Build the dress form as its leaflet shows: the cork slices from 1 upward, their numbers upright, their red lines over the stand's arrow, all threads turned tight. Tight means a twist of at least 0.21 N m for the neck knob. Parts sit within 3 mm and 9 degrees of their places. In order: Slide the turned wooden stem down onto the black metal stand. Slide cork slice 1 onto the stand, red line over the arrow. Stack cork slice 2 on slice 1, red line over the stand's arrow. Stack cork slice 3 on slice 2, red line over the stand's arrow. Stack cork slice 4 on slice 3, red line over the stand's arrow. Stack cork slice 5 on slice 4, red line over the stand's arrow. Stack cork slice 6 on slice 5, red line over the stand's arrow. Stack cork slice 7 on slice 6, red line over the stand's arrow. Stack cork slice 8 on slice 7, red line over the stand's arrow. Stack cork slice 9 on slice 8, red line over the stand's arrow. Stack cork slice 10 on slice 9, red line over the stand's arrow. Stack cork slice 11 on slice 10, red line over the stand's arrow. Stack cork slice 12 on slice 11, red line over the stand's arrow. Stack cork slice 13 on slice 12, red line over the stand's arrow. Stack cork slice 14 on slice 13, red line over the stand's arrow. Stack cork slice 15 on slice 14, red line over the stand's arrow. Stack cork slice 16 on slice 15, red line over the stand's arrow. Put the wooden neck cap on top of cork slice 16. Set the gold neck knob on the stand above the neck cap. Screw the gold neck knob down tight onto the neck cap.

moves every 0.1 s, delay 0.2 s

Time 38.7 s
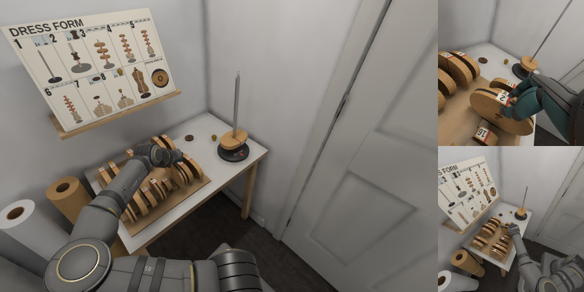C541 R454641389472592526576504565007t512524604i513552605m506537557e444591279

R512440508501516523500e512475510
R515443510502516523500e513475513
R521448513502517523500
R526453515501517523500m500501499
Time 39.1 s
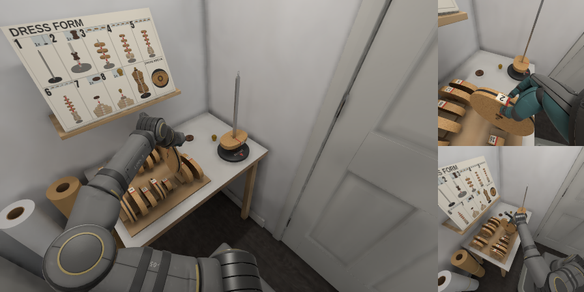C541 R457619391454581535583526550007t512524604i513552605m506537554e448581283

R532459519501517524500
R537463522501517524500
R541466524502517523500
R543468525502516523500e525482529
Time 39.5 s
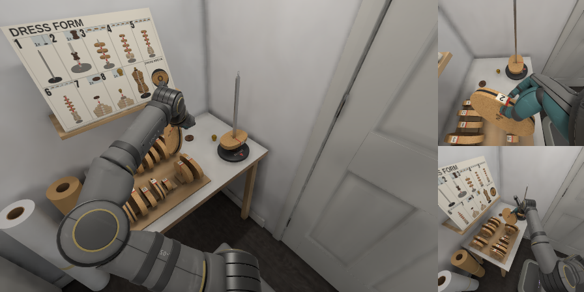C541 R466601397441565548581550532008t512524604i513552605m506538553e455572291

R543469525502516523500
R543469525502517524500
R543469525502517523500
R543469525502517523500
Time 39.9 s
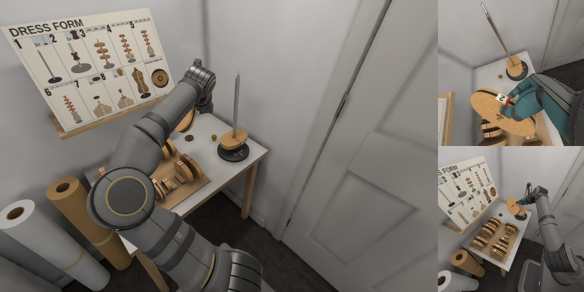C541 R481589407436546562568571517008t512524604i513552605m506538553e465566301

R543469525502517523500
R542469525502517524500e534497529
R542469525502517523500
R541470525502517523500
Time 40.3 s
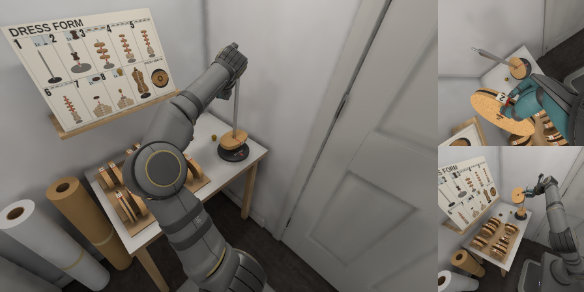C541 R496577416440527576547588506008t512524604i513552605m506538553e477563312

R542473525502517523500
R541480523502516523500
R537498518502514521500
R530514512502512517500
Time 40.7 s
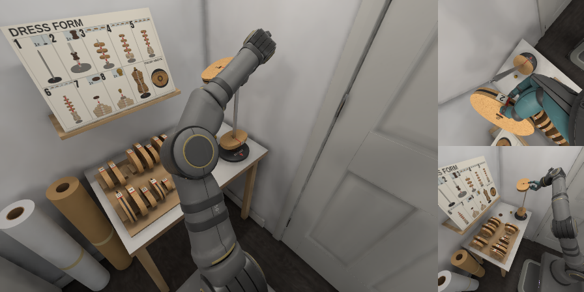C541 R512566426453509588520598500008t512524604i513552605m506538553e491564322

R518517506501508510500
hold
R501502501500501501500
hold
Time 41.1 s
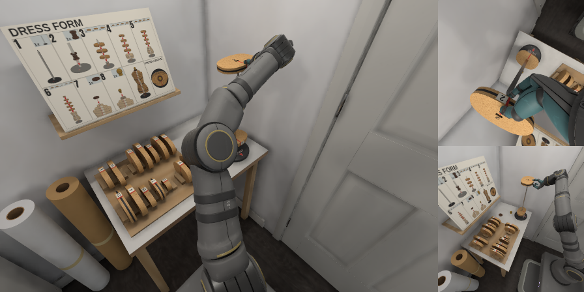C541 R522569430464500593501600500008t512524604i513552605m506538553e494565324

hold
hold
hold
hold
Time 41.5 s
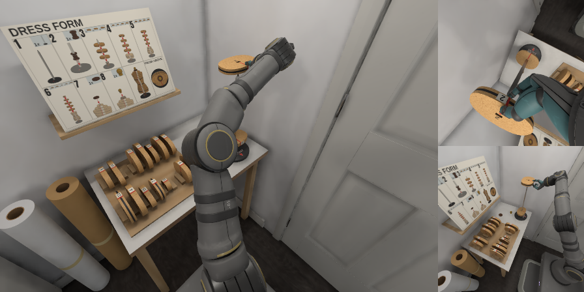C541 R522569431464500593500600500008t512524604i513552605m506538553e494565324

hold
R499499499
hold
hold
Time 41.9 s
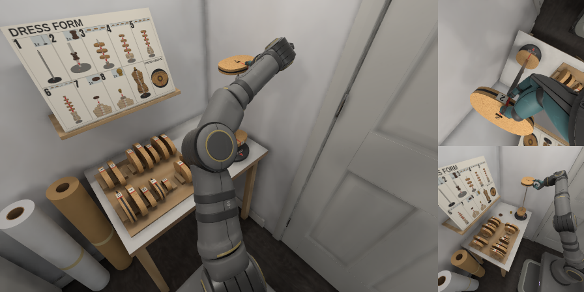C541 R522569431464500593500600500008t512524604i513552605m506538553e494565324

hold
R500502500500500501500
R500505500500501502500e495502501
R500510499
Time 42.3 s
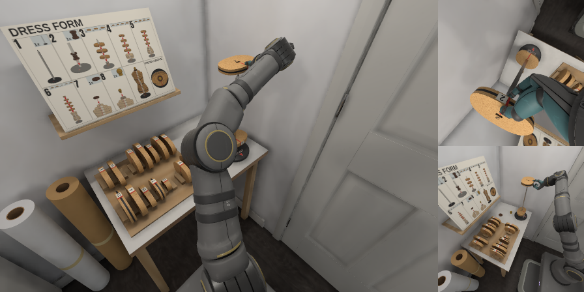C541 R522569430464500593500600500008t512524604i513552605m506538553e494565324

R500514499500501502500
R500516499
R499517500
R499515500
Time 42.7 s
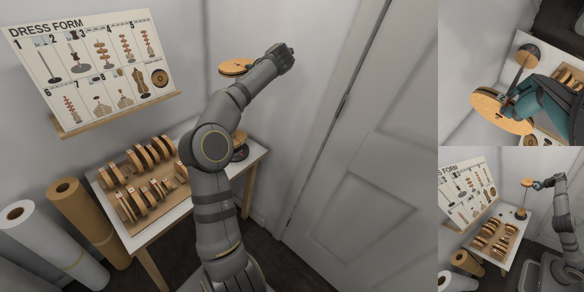C541 R522573430465499594498600500008t512524604i513552605m506538553e491566323

R500513500t502510498i502490497
R500510500t501503499i501497499
R500509500t500499500i500501500
R500508500t500499500i499501500
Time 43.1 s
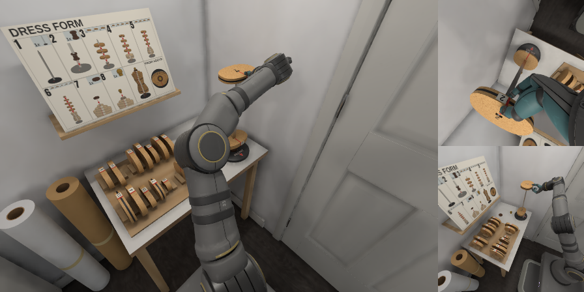C541 R522579430465499594497600500008t513524604i513552605m506538553e490566323

R501508499t500499500i499501500
R501512499t500498500i500502500
R500518499t500494500i500507500m500500501
R500534500i500508499m500501503e492506503
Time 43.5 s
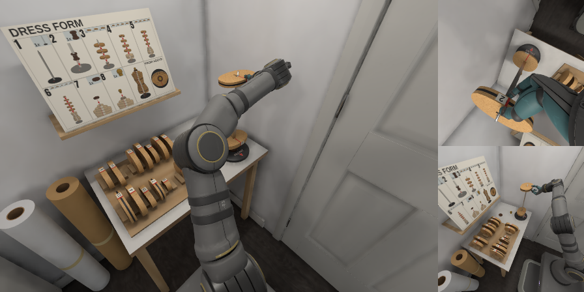C541 R523582430465499594498600500011t512522604i513554606m506538553e490566323

R500548500t500497500m500498506e490510505
R500561500i500502500m500499506e490513508
R500565500m500499505e493514510
R499568500i500499500m500500503e495516512
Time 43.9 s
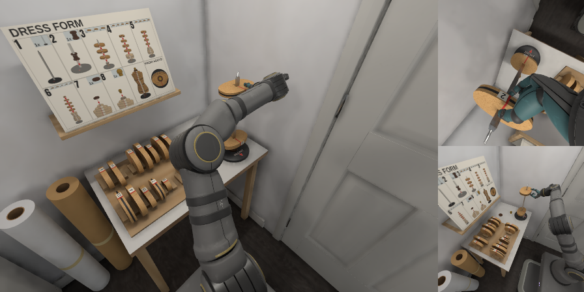C541 R523595430465499594497600500020t512517604i513562605m506537558e487569325

R500569500i500498500e497519514
R500569500m500500501e498523516
R500567500i500499500e499525517
R500563500e501526517
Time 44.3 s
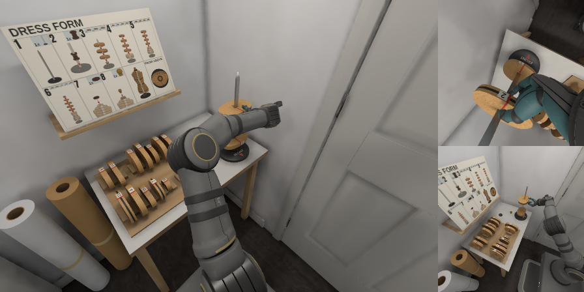C541 R523623430465499594497600500019t512517604i513561605m506536562e485575330

R500557499e502525515
R500542499e502520511
R500526500
R500512500
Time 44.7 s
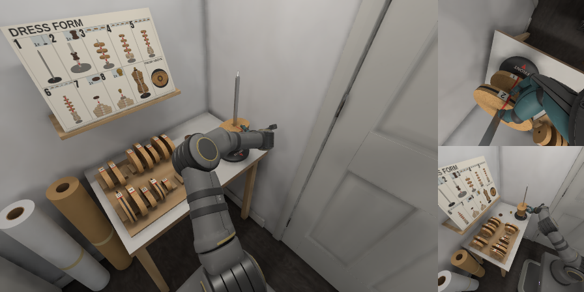C541 R523643430465499594497600500019t512517604i513561605m506536562e486584335

hold
hold
hold
R500500500
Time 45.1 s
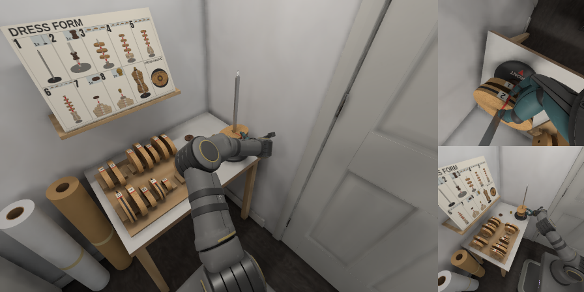C541 R523647430465499594497600500018t512517604i513560605m506536562e486586336

R501501499i500501500
R502502497
R504503495
R505504494i500502500
R506505492t500502500i500499500
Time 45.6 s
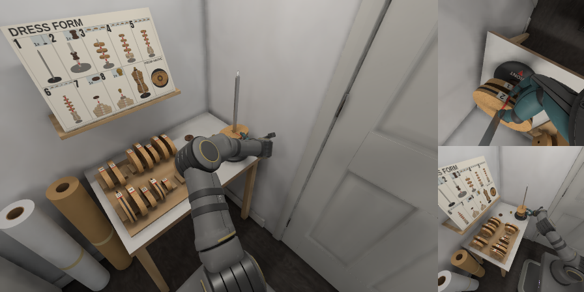C541 R523648429465499594497600500018t512517604i513560605m506536562e487586336

R505502488500499498500t500504500i500497500
R502497485501498495500t501507499i501493499m500500499
R490495483501494489500t501508499i501492499m500500497
R476495482502490484500t500499500i500502500m499500501e473493486
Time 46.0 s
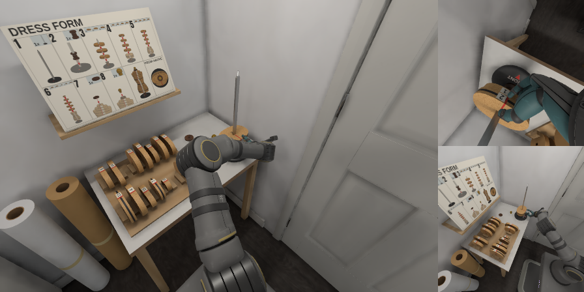C541 R525649426465500594499600500015t512520604i513559605m506536562e486585336

R463496483502487479500
R456496484503486476500m500500502
R450496487503486475500
R446495489503486475500e459497467
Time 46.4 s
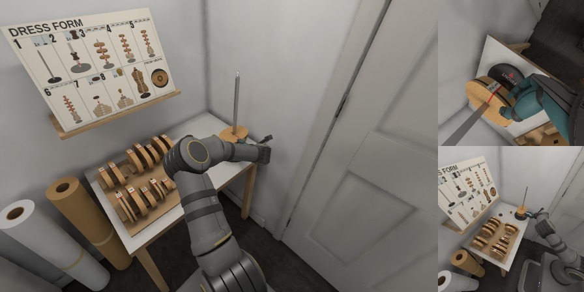C541 R516648419454506589519598504013t513521604i513558605m505536562e475582329

R442494492503485476500e459501464
R438494494503485476500
R436493496503485476500
R434493497503486475500
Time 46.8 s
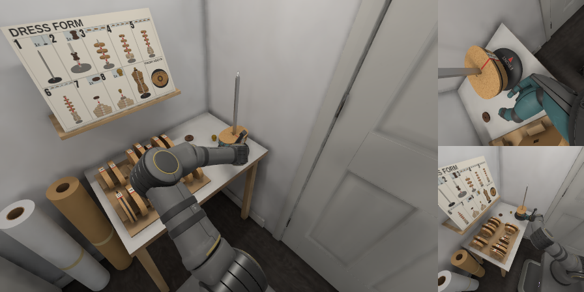C541 R496647414442519579547587514015t512520604i513559605m505536562e461582317

R433493497503486475500e474508463
R433493497504486476500e477510465
R433493497504485476500e481511469
R434493498503485476500e484512473
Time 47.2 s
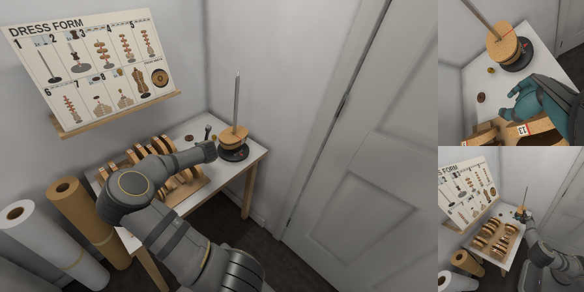C541 R472645413437535569568568527015t512520604i513559605m505536562e451584303

R436493498503485475500e485518477
R438493499503486475500e485526481
R441493500503486476500e486532485
R444492501503486476500e488534491
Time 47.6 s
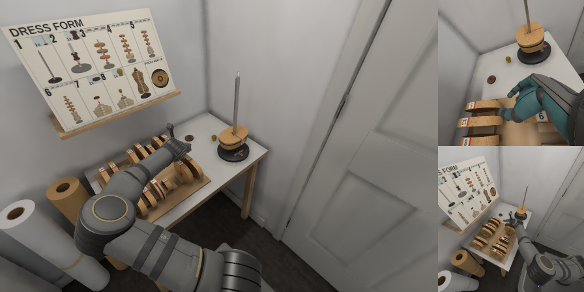C541 R445642411439554558579539546015t512520604i513559605m505536562e446590294

R447492501503485476500
R449493502503486476500
R456499503503488480500
R464506505502490484500
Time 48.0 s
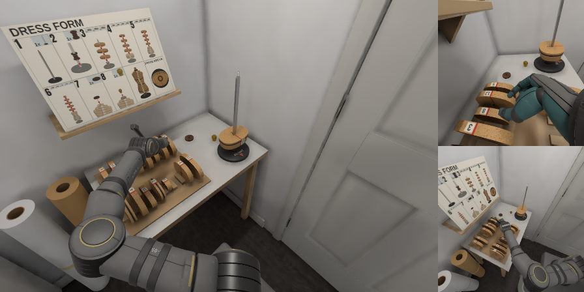C541 R428641411447568551578516560015t512520604i513559605m505536562e442602292

R478512506501494491500
R488513506501497496500
R496510504
hold
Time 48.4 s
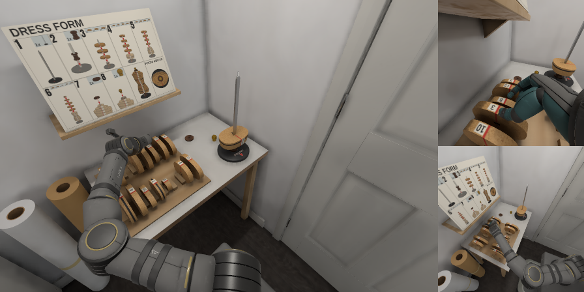C541 R416643412455576548573500568015t512520604i513559605m505536562e443608296

hold
hold
hold
hold
hold
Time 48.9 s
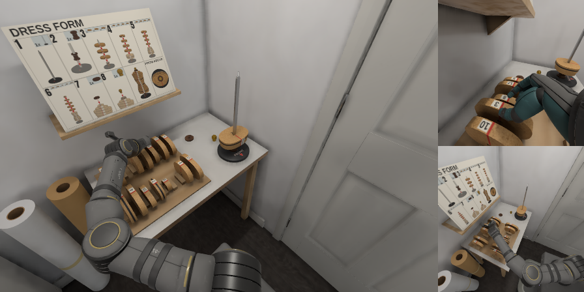C541 R415645413455576548573500568015t512520604i513559605m505536562e443609296

R502499501
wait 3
R500503502
R499506503
R497512505
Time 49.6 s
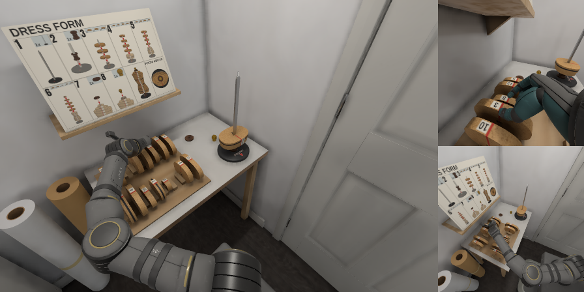C541 R415645413455575548573500568015t512520604i513559605m505536562e443609296

R496515506t500502500i499499500
R496515505t500504500i499497500
R498511504i500496500
R499506502t500504500i500496500
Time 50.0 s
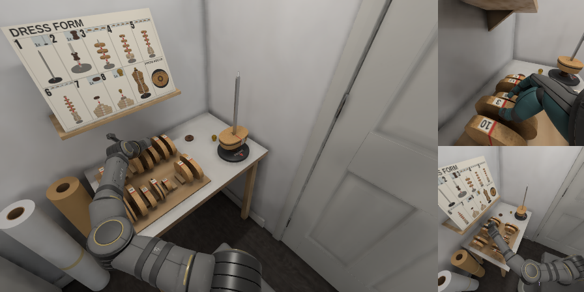C541 R414650415455576548573500568013t513522604i512558605m505536562e443612299

Ri500496500
Rt500503500i500496500
Rt500501500i500499500
Rt500506498i501494498m500500499
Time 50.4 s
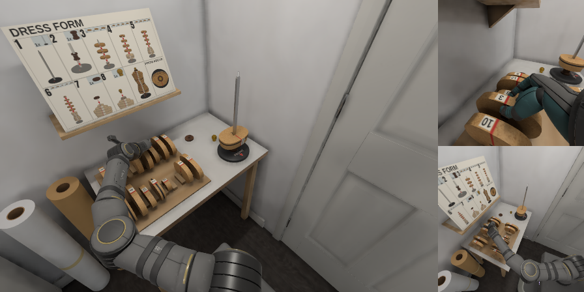C541 R414651415455575548573500568009t513524604i513555605m505536562e444613300

R501498500t501511497i502490497m500500497
R501490500t501512496i502488496
R503479499500502502500t501512496i502488496m500500497
R512463493500506508500m500500497e497482486
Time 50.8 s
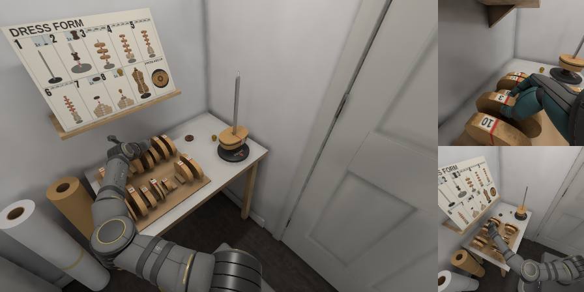C541 R414651415455576548573500568007t513526604i513554605m506536560e444613300

R523451486501511515500e495474476
R532444482501514520500m500500497e496469472
R537444483501516522500e500465473
R542448488501517523500e503467480
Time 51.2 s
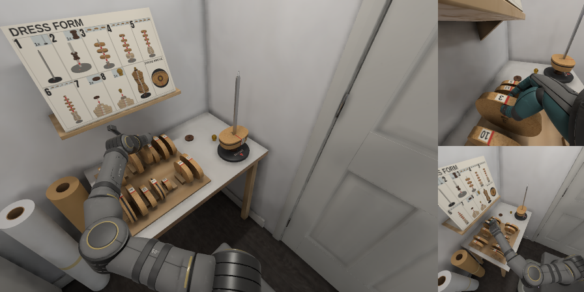C541 R420635411450568554579511560006t512526604i513553605m506537557e442604293

R546451494501518523500t502512497m500500498
R550455500501518524500
R552458505501517523500
R555461509502517523500m500501499
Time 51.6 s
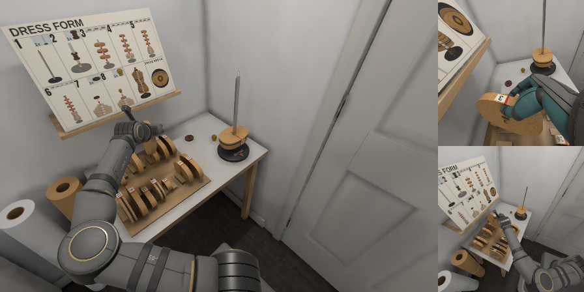C541 R436616409445551566583535543006t512526604i513553605m506537554e444592287

R557463512502517523500
R558464514502517523500e514478516
R558464514501517523500e516479520
R558464514501517523500e518480521
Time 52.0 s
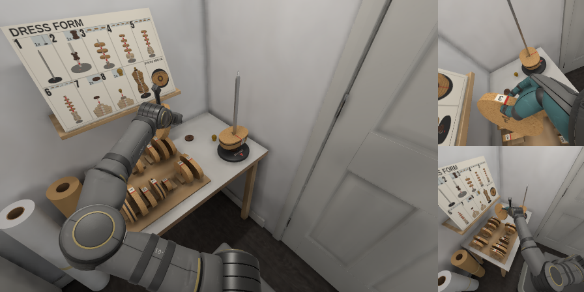C541 R456602413447534578577558527007t512526604i513553605m506537553e449582291

R557464514501517523500e521479522
R557464514502517523500e522481524
R556464514502517523500e524482525
R556464514502517523500e527484526
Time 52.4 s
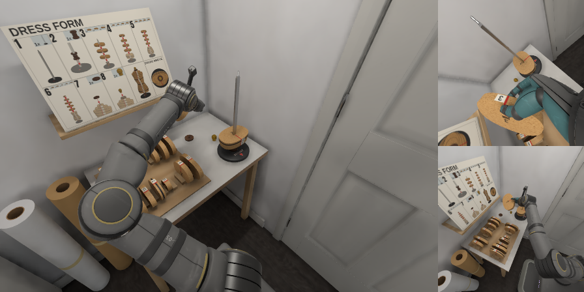C541 R477588419458519589561578512007t512526604i513553605m506538553e456574299

R556464514502517524500e530485527
R556463514502517524500e533487528
R556464514502517523500e535489529
R555468514502516523500e538492529
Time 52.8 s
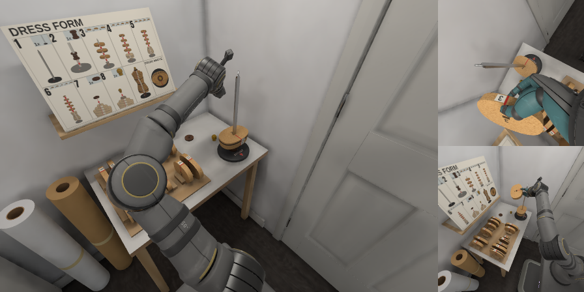C541 R498574424474507596536593503007t512526604i513553605m506538553e466569309

R552475513502516522500e537495527
R542493511502514520500
R530511508501512517500
R515516505501507511500t503512496m500500499
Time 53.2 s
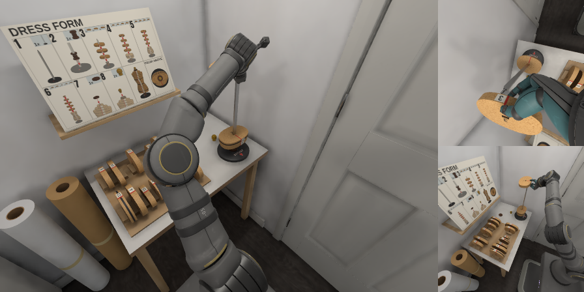C541 R517565429493501600509600500007t512526604i513553605m506538553e479567318

hold
hold
hold
hold
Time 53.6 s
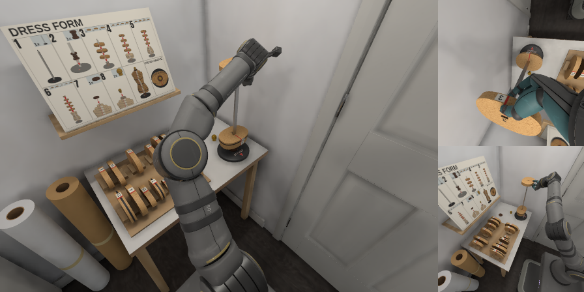C541 R522569430499499600500600501007t513526604i513553605m506538552e480567320

hold
hold
hold
R499500500
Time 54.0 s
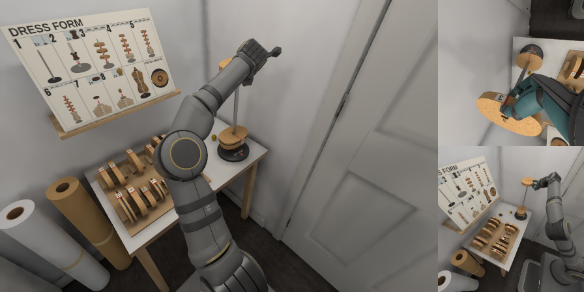C541 R522569430499500600500600500007t513526604i513553605m506538552e480567320

hold
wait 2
R500504500500500501500
R501510500
R501516500
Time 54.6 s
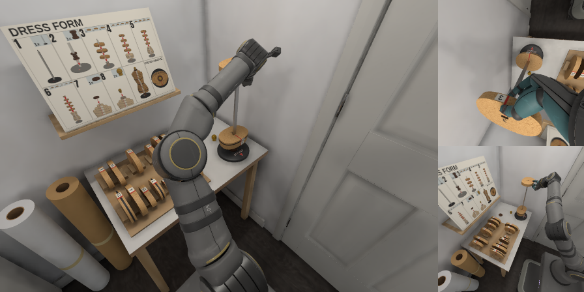C541 R521569430499500600500600500007t513526604i513553605m506538552e480567320

R500519500
R499518500
R500517500t502509498i501491498
R500513500t500503499i500497499
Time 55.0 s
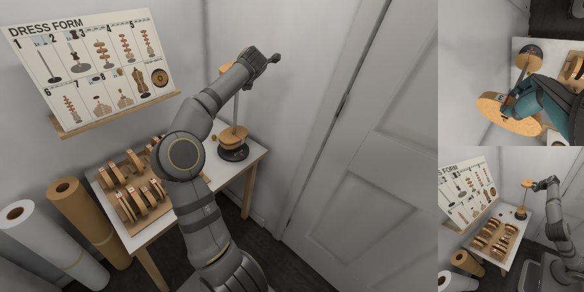C541 R522575430499499600499600501007t513526604i513553605m506538552e478567319

R500510500t500499500i500501500e497503501
R501507499500495500500t500499500i500501500e503500502
R503508499500490501500t500498500i500501500e509496503
R504513499500490501500t500498500i500502500e509496502
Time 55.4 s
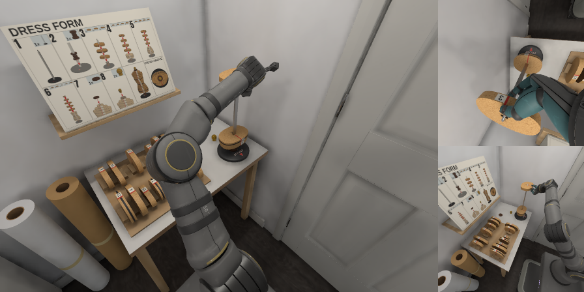C541 R522580430499499600499600501009t513525604i513555605m506538552e478568319

R502522499500494500500t500494500i500505500m500500502
R500540500500497500500i500505500m500499505
R499556500500498500500i500504500m500498506e494508504
R499568501500498500500m500499506e494512509
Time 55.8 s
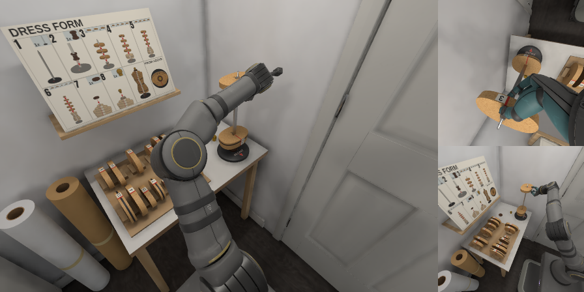C541 R522586430489499599499600501015t513521604i513559605m506537553e479567319

R500573500t500499500m500500505e495515512
R500575500500498500500e497518516
R501575499e499523519
R501572500499498500500e499526520
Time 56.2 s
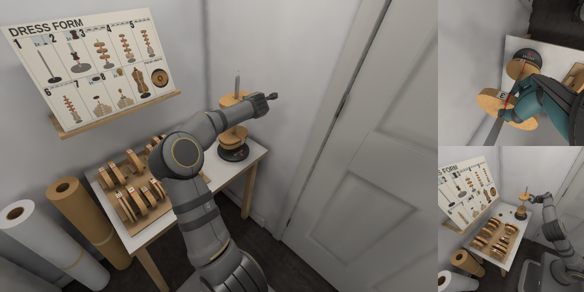C541 R522610430487499599498600501018t513518604i513562605m506536561e478572323

R501566499e500527519
R500549499
R500532499
R500514500m500500501
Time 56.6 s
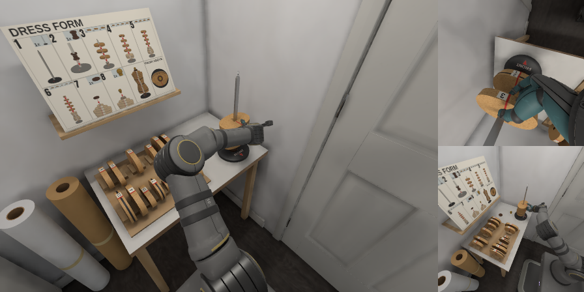C541 R522636430484499599498600500019t513518604i513562605m506536562e477582330

hold
R499501500
hold
hold
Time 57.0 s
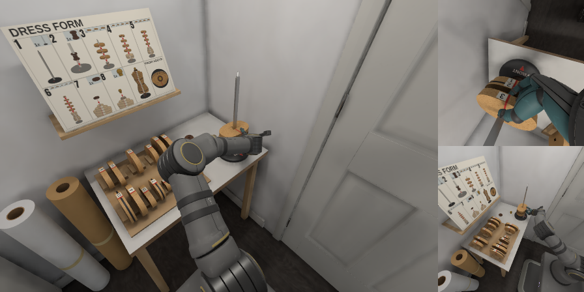C541 R522642430484500599498600500018t513518604i513561605m506536562e478583331

R500501500i499502500
R501502499
R502503497
R503504496
R505506495i500503501
R506507493500499499500t500502500i500499500
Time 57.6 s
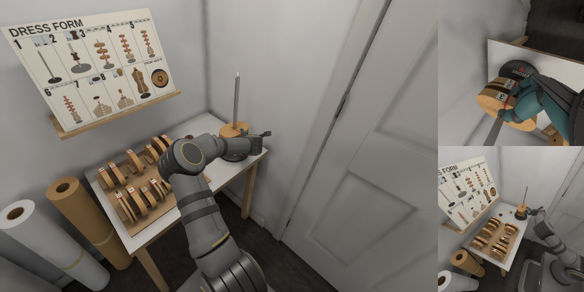C541 R523643429484500599498600500018t513518604i513561605m506536563e478583332

R506504488500498498500t500503500i500498500
R503499484499496495500t501509499i501493499m500500498
R493494481499492490500i501492498m500500497e487495490
R481495480498487484500t500498500i500502500m499500500e479496485
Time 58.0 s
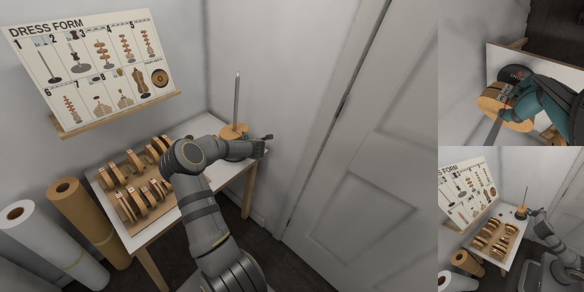C541 R525645426483500599500600500015t513520604i513559605m506536562e478583331

R471496479497484479500t499495501e473497480
R465496478496482477500m500500502e471496475
R460496476496482477500e468496470
R456496474496482477500e467496465
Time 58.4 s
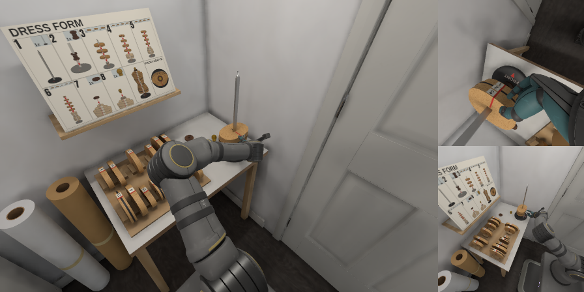C541 R517643418468508595521598499014t513521604i513558605m505536562e469581324

R452496471497482477500e466497458
R448496469496481477500e467498452
R445496466496481477500e468500446
R443495465496481477500e471503441
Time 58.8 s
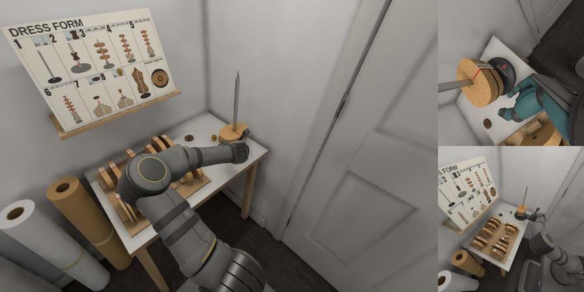C541 R501642407452524585548587503015t513520605i513559605m505536562e457580310

R441495465497481477500e476506438
R441495465496482477500e481510437
R440495465496482477500e486514438
R441495465496482477500e490519441
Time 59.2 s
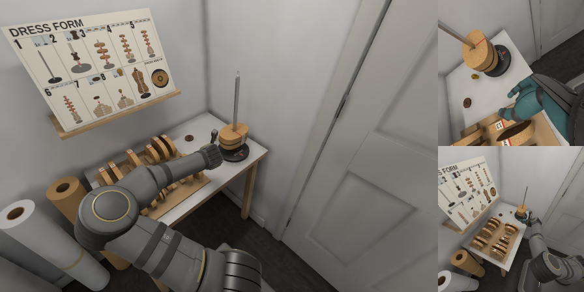C541 R480641394443543570570570513015t513520605i513559605m505536562e448582288

R440496466496481477500e494523445
R441496466496481477500e497526451
R443496467496482477500e500526458
R446496469496482477500e501525466
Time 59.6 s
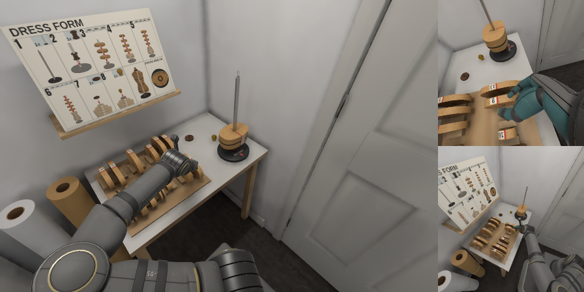C541 R458640380445563555583548529015t513520605i513559605m505536562e446590267

R450496472496482477500
R454496474496481477500
R458497477496481477500
R462498479496482477500
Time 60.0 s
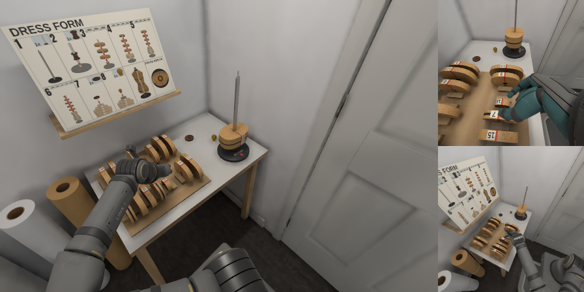C541 R439639368455580540585525546015t513520605i513559605m505536562e446598256

R467501483496484479500
R473506486497486483500
R482512492498491490500
R491515497e498511501
